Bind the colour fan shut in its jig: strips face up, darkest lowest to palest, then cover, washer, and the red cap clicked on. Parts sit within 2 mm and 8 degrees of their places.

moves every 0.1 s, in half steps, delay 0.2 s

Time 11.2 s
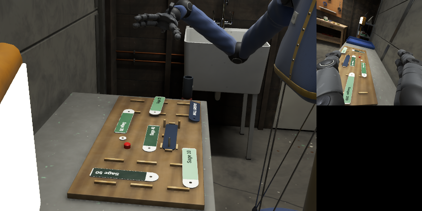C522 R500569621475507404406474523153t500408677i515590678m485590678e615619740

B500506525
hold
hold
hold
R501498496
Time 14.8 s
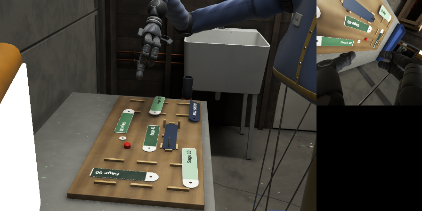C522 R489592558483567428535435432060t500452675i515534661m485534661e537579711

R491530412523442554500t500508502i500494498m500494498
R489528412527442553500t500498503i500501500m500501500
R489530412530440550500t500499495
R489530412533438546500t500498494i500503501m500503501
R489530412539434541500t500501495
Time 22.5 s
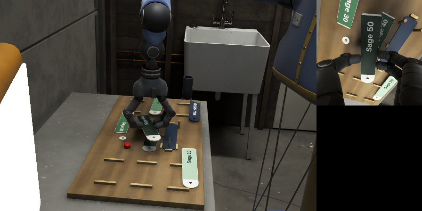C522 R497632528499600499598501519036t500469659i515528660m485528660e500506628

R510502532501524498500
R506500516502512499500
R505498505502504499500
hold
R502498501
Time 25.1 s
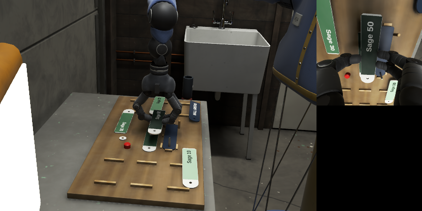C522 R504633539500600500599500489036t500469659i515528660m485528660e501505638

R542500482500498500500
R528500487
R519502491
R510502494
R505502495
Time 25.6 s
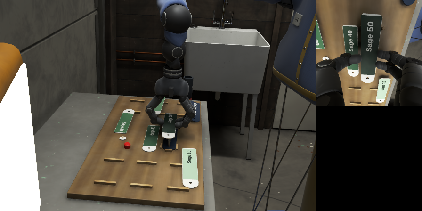C522 R515634534500600500600500491036t500469659i515528660m485528660e500507632

R503504497e501498498
R502506499e500500500
R502512501
R502522501
R502526499
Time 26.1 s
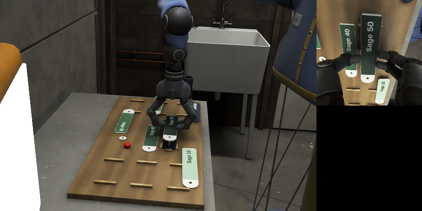C522 R516635533500600500600500491036t500469659i515528660m485528660e500507631

R502524499
R502518499
R502512499
R502504499
hold
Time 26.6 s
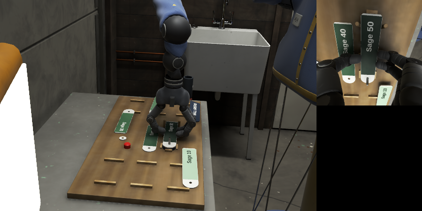C522 R516642534500600500600500490036t500469659i515528660m485528660e500512630

hold
Rt500504498i500497499m500497499
Rt500500499i500499500m500499500
Rt500498500i500502500m500502500
Rt500497500i500503500m500503500
Ri500504500m500504500
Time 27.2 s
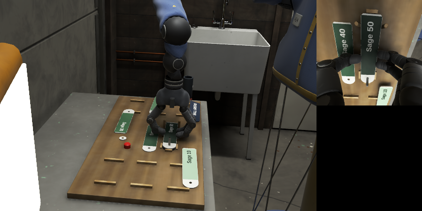C522 R516642534500600500600500490036t500469658i515528660m485528660e500512630

hold
hold
hold
R502490499
R502472499
R501456498t500499500i500502500m500502500
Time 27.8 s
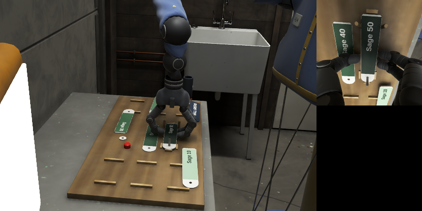C522 R516642534500600500600500490043t500466658i515532660m485532660e500512630

R502448499
R500454500502492501500t500499500
R494468500502478501500
R486484505500458500500e505476505
R477494508501432498500e504474507
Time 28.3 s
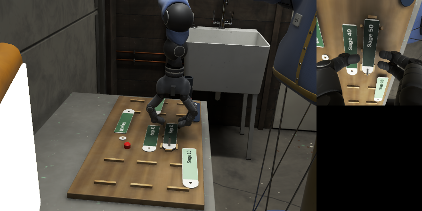C522 R515631534500600500600500495045t500466658i515533660m485533660e501506631

R470496511501416498500e505476505
R470498511500410500500e505480505
R472498511500410500500e506474510
R470496511500410500500
R473496509500416500500
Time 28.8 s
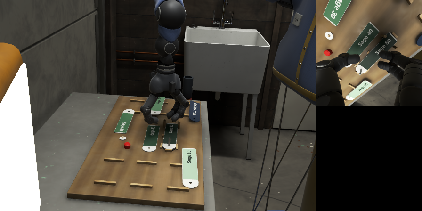C522 R508631537500600500580500560046t500465658i515533660m485533660e502499633

R478494506500426500500
R481494507500440500500
R486494505500452500500e504484501
R489496503500466500500e502488499
R493496502500478500500e502492501
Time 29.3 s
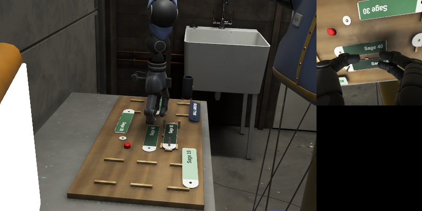C522 R501630539500600500525500597046t500465658i515533660m485533660e504492633

R500498500500488500500
R502498499
hold
hold
hold
hold
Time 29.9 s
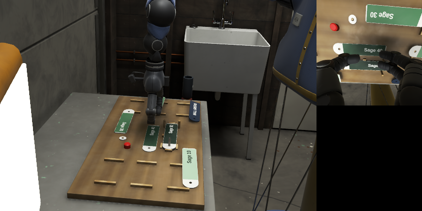C522 R500630540500600500510500600046t500465658i515533660m485533660e504490633

R504498509498500501500
R503502519494500500500
R504506530491500502500
R505512535489500501500
R506522531489498501500
R504528524492498500500
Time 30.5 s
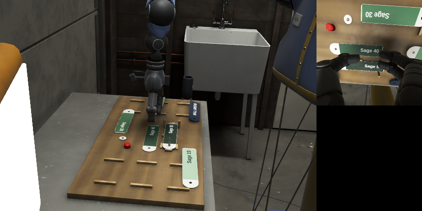C522 R500631544499600495510505599046t500465658i515533660m485533660e504491640

R502534515
R502536509498500501500
R503532503
R502526499
R502518499
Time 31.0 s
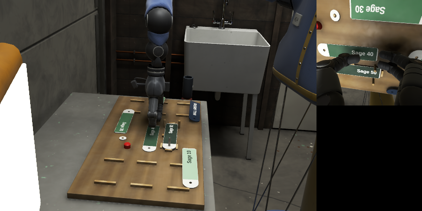C522 R501640549499599490509510599046t500465658i515533660m485533660e504498650

R502512499e497510495
R502502494e498504491
R502498486e497506487
R501500473e496504482
R499500465
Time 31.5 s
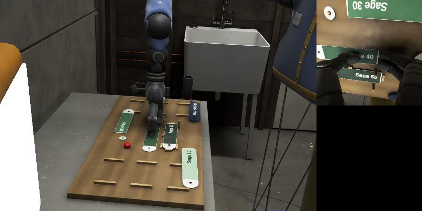C522 R501644549499599490509510599046t500465658i515533660m485533660e503501649

R498498460500500500500
R498498460
R500498461
R500498463
R498500468
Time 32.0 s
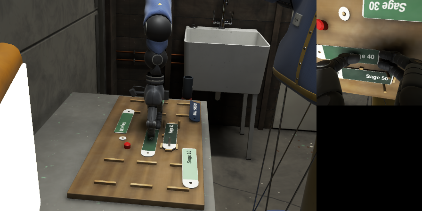C522 R500644540499599490509510599046t500465658i515533660m485533660e502502641

R500500475
R501498482
R501498490
R502494499
R503490505
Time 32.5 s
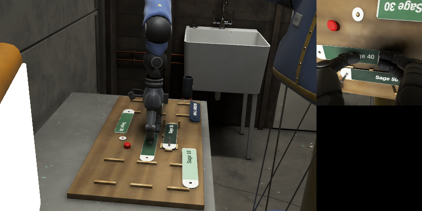C522 R499644533499599490509510599046t500465658i515533660m485534660e501503635

R503492505
hold
hold
hold
R502480501
R502460501
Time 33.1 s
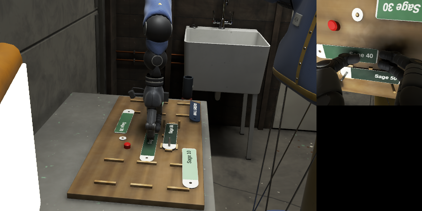C522 R499643534499599490509510599046t500465658i515534660m485534660e501502635

R501446498e508464510
R501446496500498500500e509462506
R501460488502486499500
R500476477502470499500
R498490460504444499500
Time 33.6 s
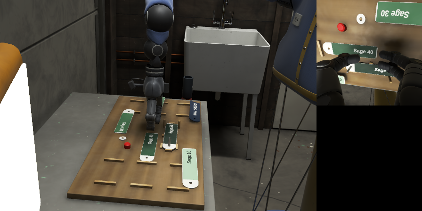C522 R499632534499599489507511599046t500465658i515534660m485534660e503493636

R496496445506422502500
R496496437506412502500
R498496437505410503500e516468401
R498496439505412503500e521468398
R497496441503414505500e524472405
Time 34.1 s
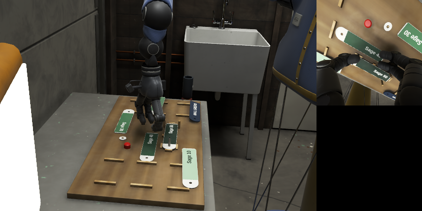C522 R498630523503600494455507589046t500465658i515534660m485534660e505489621

R498496448503422505500
R497494456501432504500
R499494465501446504500
R500496471499458504500
R501496480499472502500
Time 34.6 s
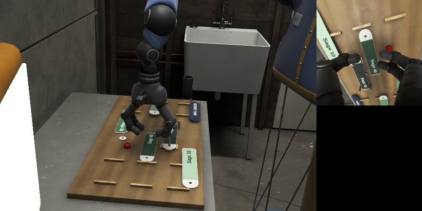C522 R497630509502600500406502534046t500465658i515534660m485534660e511480597

R501498490500484500500
R502498494500492500500
hold
hold
hold
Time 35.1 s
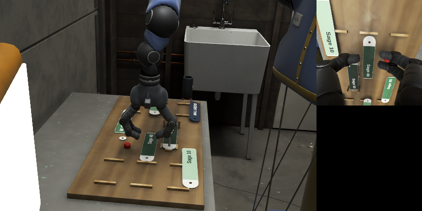C522 R496630504500600500400500510046t500465658i515534660m485534660e514478591

hold
R504512499
R504530501
R502544501
R500548500499498502500
R502544501
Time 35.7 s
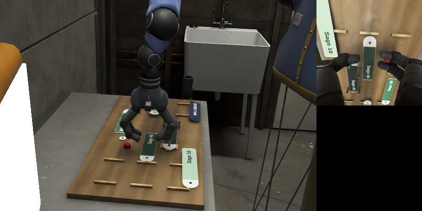C522 R497633504500600500400500510046t500465658i515534660m485534660e513480591

R504536501
R502524499500500500500
R502516499
R502506499
hold
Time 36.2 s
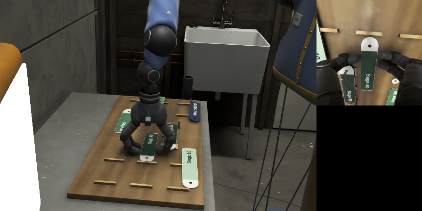C522 R496644505500600500400500509046t500465658i515534660m485534660e511488588

hold
Rt500506501i500496501m500496501
Rt500506500i500489500m500489500
Rt500506500
Ri500495500m500495500
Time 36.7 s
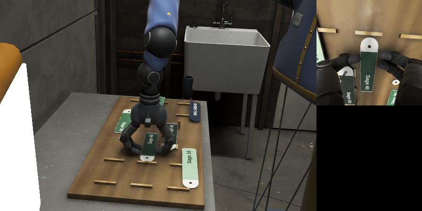C522 R496645505500600500400500509037t500470659i515529660m485529660e511488588

Rt500502498i500500499m500500499
Rt500503498i500499499m500499499
Ri500499499m500499499
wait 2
R502492499
R502478499
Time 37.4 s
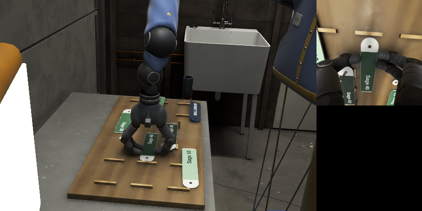C522 R496645505500600500400500509036t500469658i515528659m485528659e511488588

R502456499t500504499i500497500m500497500
R502442499
R502452499t500505499i500496499m500496499
R501468502i500495498m500495498
R503476513t500506498
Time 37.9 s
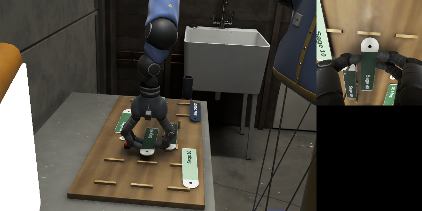C522 R497637504500600499400500509036t500470658i515528660m485528660e512483590

R504474530t500507497i500494498m500494498
R510482555
R513492574
R515498576
R510498569e495488548
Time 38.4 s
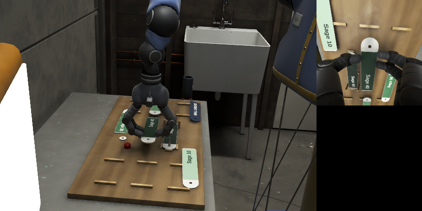C522 R497630511500600500400500509036t500470659i515528660m485528660e512477597

R508504554
R508508539
R507510527502502499500
R505506518
R504504509
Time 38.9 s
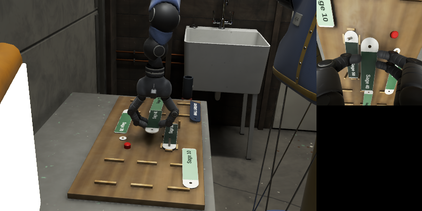C522 R500632528500600499400500509036t500470659i515528660m485528660e511474611

hold
R502498501
hold
hold
hold
hold
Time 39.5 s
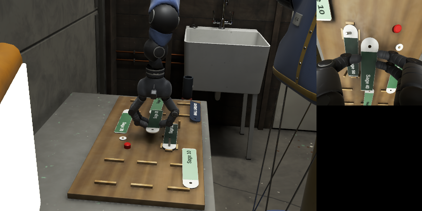C522 R500633531500600500400500510036t500470659i515528660m485528660e511474612

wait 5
R515498492
R528498483499500502500
R542500476
R549500472501500502500
R547500471
R540500476
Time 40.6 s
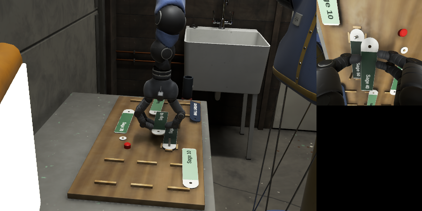C522 R507633527499600500401499510036t500470659i515528660m485528660e511474610

R527500485
R519502491
R510502494
R505502497
R502504499
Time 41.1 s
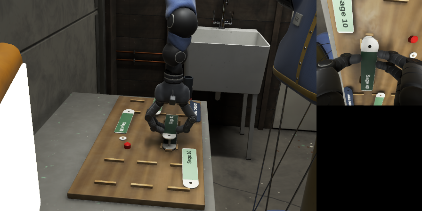C522 R514634523499600501401499510036t500470659i515528660m485528660e512475604

R502508499
R502514499
R502520499
R502524499
R502524499
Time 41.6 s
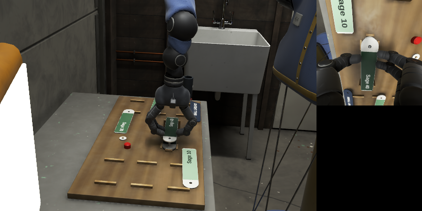C522 R515637523499600501400499510036t500470659i515528660m485528660e511477603

R502518499499500502500
R502510499
R502504499
hold
hold
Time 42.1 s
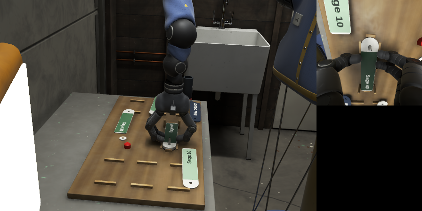C522 R515642523499600500401499510036t500470659i515528660m485528660e510481601

hold
Rt500504499i500497499m500497499
Rt500499500i500499500m500499500
Rt500498500i500502500m500502500
Rt500497500i500503500m500503500
Ri500504500m500504500
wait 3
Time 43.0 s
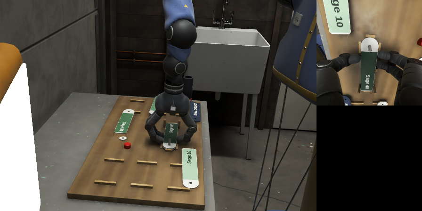C522 R515642523499600500401498510042t500467659i515531660m485531661e510482601

R502488499
R502472499e508480502
R502456501t500498500i500502500m500502500
R502448499
R492454506
R476470520
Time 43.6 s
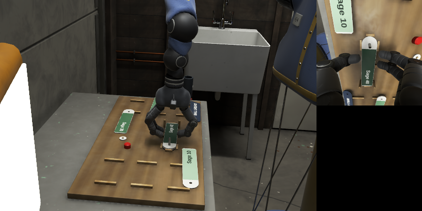C522 R515636523498600500401498510044t500466659i515532661m485532661e511477602

R449484542
R420494565501502498500t500500499
R401496581
R398498586500502500500e493502573
R406496580500502500500e496500561
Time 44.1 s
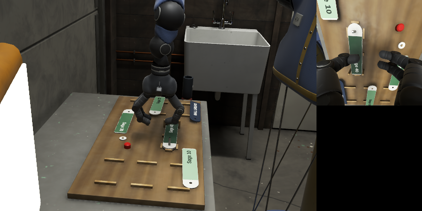C522 R501631534499600500401499511046t500465659i515533661m485533661e511472613

R417494569
R431492556502502501500
R446494546
R462496533499502502500
R476496520
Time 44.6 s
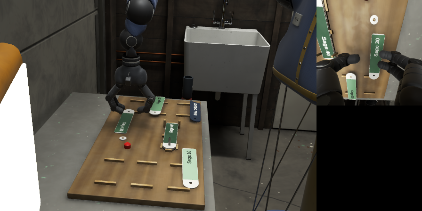C522 R478630553500600500401500512046t500465658i515533661m485533661e510472630

R489496509
R498496501
hold
hold
hold
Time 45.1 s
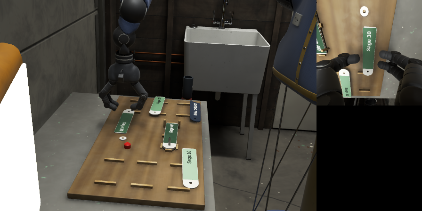C522 R473630558500600500401500513046t500465658i515533661m485533661e510472634

hold
R503512497504500499500
R503526495506498500500
R504540493506498500500
R501544496504498499500
R502542499
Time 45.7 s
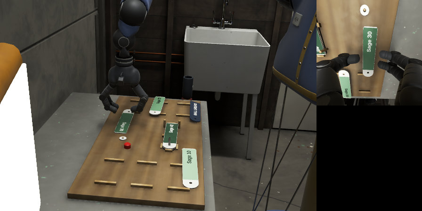C522 R474633557500600502401500512046t500465658i515533661m485533661e510474630

R502532501502500501500
R502522499
R502514499
hold
hold
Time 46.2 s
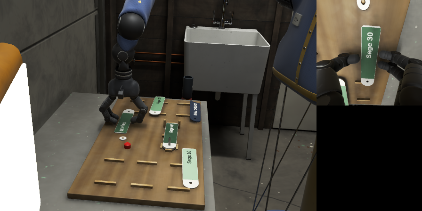C522 R474643557501600505401500512046t500465658i515533661m485533661e507481626

hold
Rt500507500i500491499m500491499
Rt500511500i500489499m500489499
Rt500506501i500495500m500494500
Rt500500499i500500499m500499500
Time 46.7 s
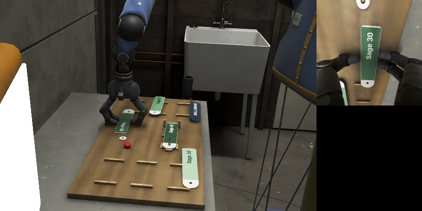C522 R474644557501600504401500512038t500468658i515529660m485529660e507482626

Rt500502498i500498499m500498499
Rt500502498
R502500499
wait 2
R502490499
R502476499
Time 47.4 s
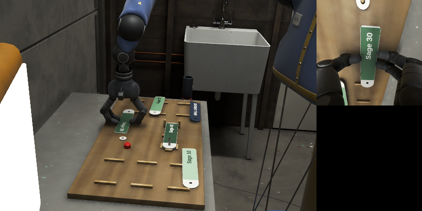C522 R473644557500600504401500511036t500469659i515527660m485527660e507482626

R502452499
R502436499500504500500
R507442496500518500500
R515462492500536500500
R523484485500562500500e481552547
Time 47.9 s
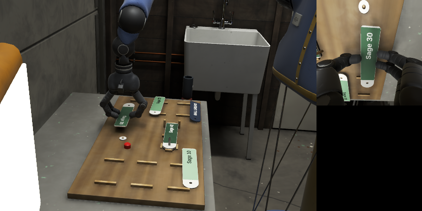C522 R473635557500600504401500513036t500469658i515527660m485527660e509476628

R528496483500584500500e464612579
R531500486500592500500e467614568
R531498486499592502500
R532496480499592502500
R535498478499592502500
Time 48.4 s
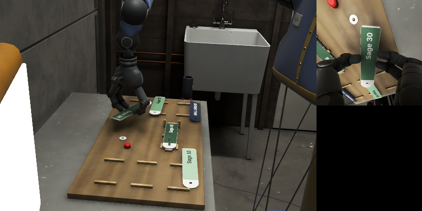C522 R480631553503600502431500573036t500469658i515527660m485527660e504493643

R532500482499590502500e494534509
R529500485499588502500e497518497
R529498485500584500500e497516497
R529498483500582500500e496524501
R529498483501584502500
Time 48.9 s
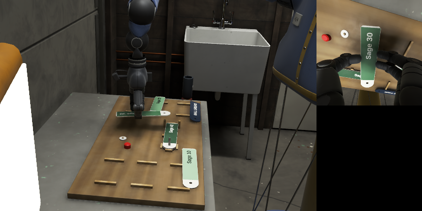C522 R487631549502600500501500600036t500469658i515527660m485527660e503499645

R529498483501588502500
R530498481502590501500
R529500483502588501500e494532492
R529502483501584502500e498500485
R529504483501582502500e499488479
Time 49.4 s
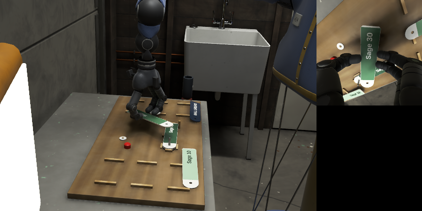C522 R495631545501600499578500563036t500469658i515527660m485527660e501507645

R525504484502572501500e498500485
R520508489500558500500e497518489
R515506492500542500500
R512502493500528500500
R508498494500518500500
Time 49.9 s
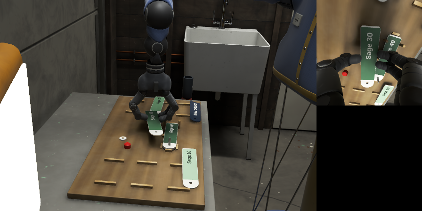C522 R500632541500600500600500506036t500469658i515527660m485527660e501506641

R505498497
R504498499500502500500
hold
hold
hold
